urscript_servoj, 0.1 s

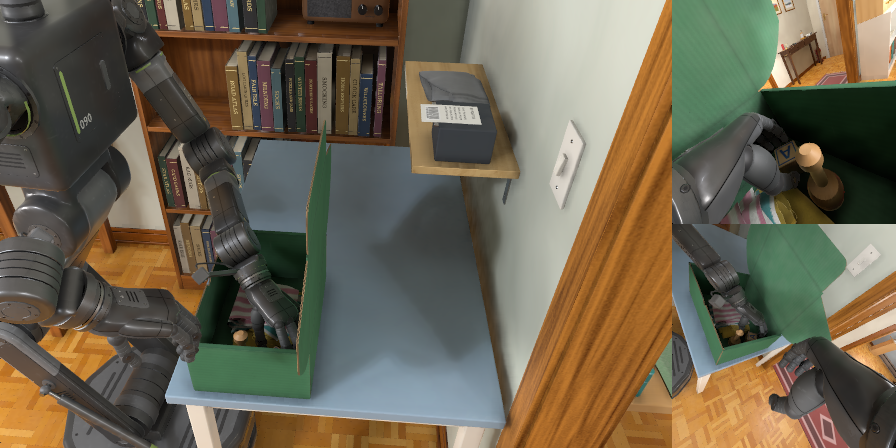R joints 43 106 -58 124 109 -38 -29, 315 -380 1035, 0 0 -100, 77 64 0, 44, tips 15 17 124, 21 76 125, 4 76 125, -13 77 121, -28 79 110. L joints 29 1 -68 77 0 -36 50, 419 -189 802, 11 -36 -92, -83 48 -29, 48, tips 15 -15 124, 21 -78 125, 4 -78 125, -12 -79 122, -28 -80 110. Torso joints 380. Base. Camera 616 -801 1623, -11 78 -62, 99 15 1
servoj([0.7558, 1.8435, -1.0100, 2.1678, 1.9099, -0.6680, -0.4995]) # right
rq_move(139) # right
set_thumb([0.015, 0.017, 0.124]) # right
set_index([0.021, 0.076, 0.125]) # right
set_middle([0.004, 0.076, 0.125]) # right
set_ring([-0.013, 0.077, 0.121]) # right
set_little([-0.028, 0.079, 0.110]) # right
servoj([0.5068, 0.0233, -1.1789, 1.3375, 0.0050, -0.6335, 0.8811]) # left
rq_move(128) # left
set_thumb([0.015, -0.015, 0.124]) # left
set_index([0.021, -0.078, 0.125]) # left
set_middle([0.004, -0.078, 0.125]) # left
set_ring([-0.012, -0.079, 0.122]) # left
set_little([-0.028, -0.080, 0.110]) # left
set_torso([0.380])
set_base([0.000, 0.000, 0.0000])

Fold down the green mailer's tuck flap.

servoj([0.5160, 0.0314, -1.1761, 1.3787, 0.0224, -0.6698, 0.8731]) # left
set_thumb([0.015, -0.016, 0.124]) # left
set_ring([-0.012, -0.080, 0.122]) # left
set_little([-0.028, -0.081, 0.110]) # left
set_base([0.000, 0.000, -0.0001])
